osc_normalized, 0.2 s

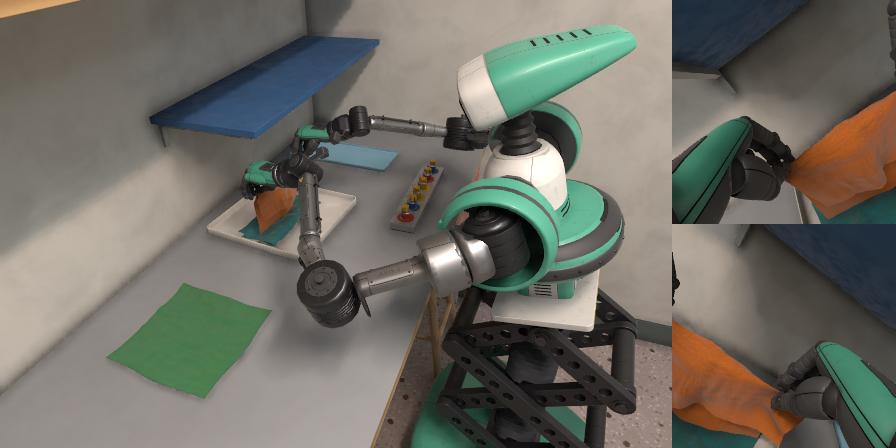R 690 -123 153, 43 11 -89, 90 6 44, 0, tips 15 39 126, 22 54 127, 4 53 128, -12 47 121, -28 49 109. L 690 68 150, 44 -12 -89, -89 9 -45, 0, tips 15 -53 119, 23 -59 126, 4 -57 125, -12 -51 122, -28 -54 109. Base. Camera -2 900 760, 41 -72 -56, -88 -46 -5

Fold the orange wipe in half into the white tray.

[-0.115, 0.006, 0.088, 0.004, 0.005, 0.001, 0.99, 0.000, 0.000, 0.000, 0.000, 0.000, 0.000, 0.000, 0.000, 0.000, 0.000, 0.000, 0.000, 0.000, 0.000, 0.000, -0.100, 0.003, 0.099, -0.003, 0.002, -0.001, 1.00, 0.000, 0.000, 0.000, 0.000, 0.000, 0.000, 0.000, 0.000, 0.000, 0.000, 0.000, 0.000, 0.000, 0.000, 0.000, 0.000, 0.000, 0.000]
